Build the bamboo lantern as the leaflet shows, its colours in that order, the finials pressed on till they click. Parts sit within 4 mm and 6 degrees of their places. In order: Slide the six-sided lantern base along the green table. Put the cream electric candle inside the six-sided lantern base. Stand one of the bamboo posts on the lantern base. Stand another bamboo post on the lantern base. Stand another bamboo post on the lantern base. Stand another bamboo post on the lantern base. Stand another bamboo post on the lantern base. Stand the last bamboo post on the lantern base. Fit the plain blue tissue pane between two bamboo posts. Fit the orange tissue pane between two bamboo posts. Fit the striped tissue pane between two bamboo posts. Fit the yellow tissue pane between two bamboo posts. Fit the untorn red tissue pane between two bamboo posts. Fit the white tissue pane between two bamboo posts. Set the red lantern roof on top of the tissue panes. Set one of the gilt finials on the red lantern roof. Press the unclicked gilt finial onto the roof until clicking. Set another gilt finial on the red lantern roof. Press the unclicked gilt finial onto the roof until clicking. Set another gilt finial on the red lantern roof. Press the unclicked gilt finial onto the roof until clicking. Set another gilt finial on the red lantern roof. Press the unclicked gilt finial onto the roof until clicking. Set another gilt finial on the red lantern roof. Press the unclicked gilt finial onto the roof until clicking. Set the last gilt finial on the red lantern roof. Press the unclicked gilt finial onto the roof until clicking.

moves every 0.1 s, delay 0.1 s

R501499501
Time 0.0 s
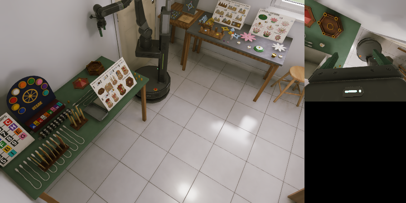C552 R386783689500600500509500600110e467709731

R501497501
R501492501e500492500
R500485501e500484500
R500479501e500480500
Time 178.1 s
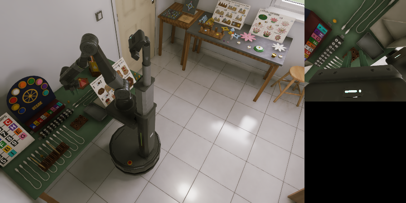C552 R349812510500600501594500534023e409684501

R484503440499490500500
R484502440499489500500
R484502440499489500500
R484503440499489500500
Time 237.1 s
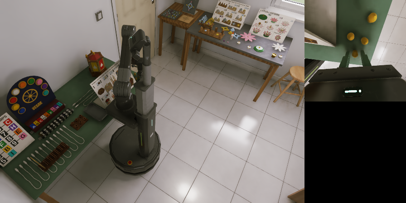C552 R479865610500600500534500594033e460718591

hold
hold
hold
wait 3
R499489499
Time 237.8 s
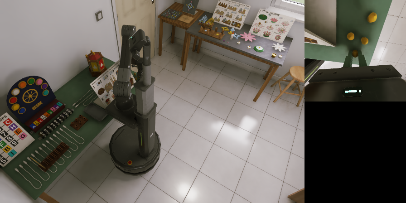C552 R479865610500600500534500594017e460718591

R499476499
R500459500
R500446500
R498439500
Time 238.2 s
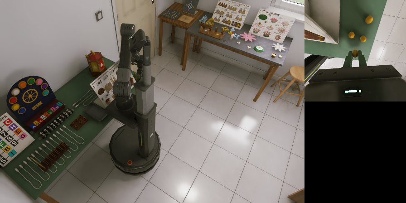C552 R479855610500600500534500594017e459709584

R495438502
R489440509
R481445516
R470456526
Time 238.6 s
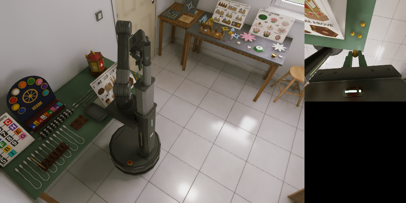C552 R477828612500600500534500594017e455693564

R461469534
R455483538
R451492538
R448495536
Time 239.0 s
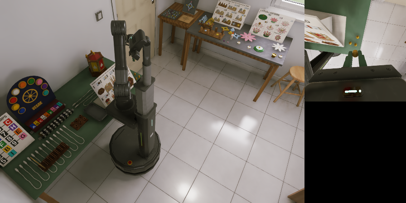C552 R458813628500600499534500594017e444692562

R446495532
R444495527
R442495523
R440495516
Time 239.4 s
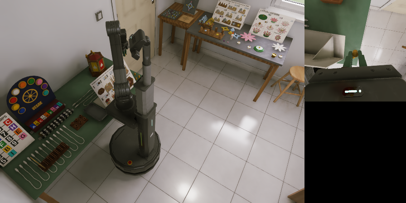C552 R437811641500600500534500594017e435696567

R438495510
R438494503
R438494498
R441493492
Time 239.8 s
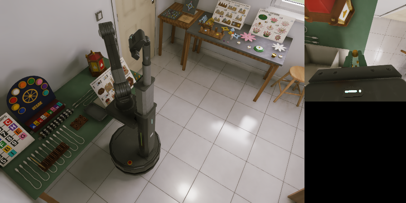C552 R406809646500600500534500594017e420701569

R446495488
R462503489
R478510493
R491508496
